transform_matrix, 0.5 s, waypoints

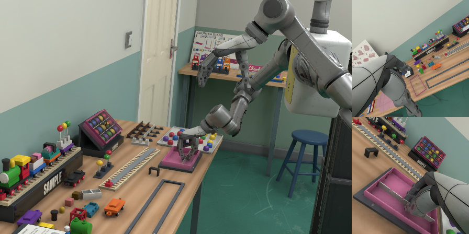R 494 -140 25, 7 -1 -100, 100 -7 7, 2, tips 17 40 134, 26 58 135, 8 58 135, -11 47 60. L 349 541 506, 0 0 -100, -100 0 0, 104, tips 9 10 133, 25 -112 135, 6 -113 135, -11 -113 131. Base. Camera 324 1904 802, 11 -95 -28, -99 -13 8
right matrix: 0.069 0.995 0.071 0.494 0.998 -0.068 -0.007 -0.140 -0.002 0.072 -0.997 0.025; gripper: 0.002; thumb: 0.017 0.040 0.134; index: 0.026 0.058 0.135; middle: 0.008 0.058 0.135; ring: -0.011 0.047 0.060
left matrix: 0.000 -1.000 -0.002 0.349 -1.000 0.000 -0.002 0.541 0.002 0.002 -1.000 0.506; gripper: 0.104; thumb: 0.009 0.010 0.133; index: 0.025 -0.112 0.135; middle: 0.006 -0.113 0.135; ring: -0.011 -0.113 0.131
base: 0.000 0.000 0.000

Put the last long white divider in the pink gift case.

right matrix: 0.069 0.995 0.072 0.494 0.998 -0.068 -0.007 -0.140 -0.002 0.072 -0.997 0.034; gripper: 0.017; thumb: 0.016 0.033 0.134; index: 0.025 0.067 0.135; middle: 0.007 0.068 0.135; ring: -0.011 0.043 0.070
left matrix: 0.000 -1.000 -0.002 0.349 -1.000 0.000 -0.001 0.541 0.001 0.002 -1.000 0.506
base: 0.000 0.001 0.001
